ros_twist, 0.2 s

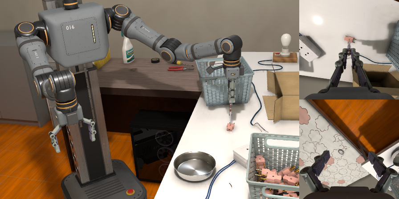R 640 -216 191, 0 0 -100, 0 100 0, 106. L 594 460 148, 0 0 -100, -87 50 0, 11. Camera 1676 -406 806, -82 38 -42, 45 89 -9

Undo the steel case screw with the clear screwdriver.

right_twist: {linear: {x: 0.000, y: 0.000, z: 0.000}, angular: {x: 0.00, y: 0.00, z: 0.00}}
right_gripper: {position: 0.106}
left_twist: {linear: {x: -0.007, y: 0.000, z: 0.000}, angular: {x: 0.01, y: 0.00, z: 2.21}}
left_gripper: {position: 0.002}
